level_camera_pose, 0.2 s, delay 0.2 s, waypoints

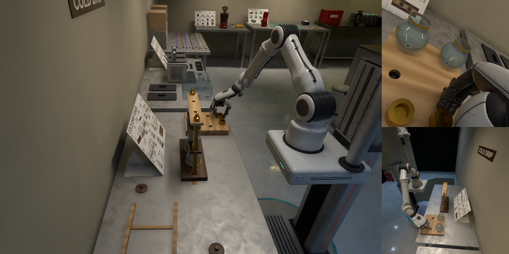R 222 775 1421, 0 100 0, -96 0 29, 33, tips 22 40 177, 34 94 178, 9 94 178, -14 57 90, -30 56 81. Base. Camera 840, 2 53 85, 100 -3 0
R555694605500600500404500529033t500500500i500500500m500500500r500500500l500500500 B500500500

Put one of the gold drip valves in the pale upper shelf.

R555687605500600501405500530019t501515496i499492498m500493497r500501493l500502495
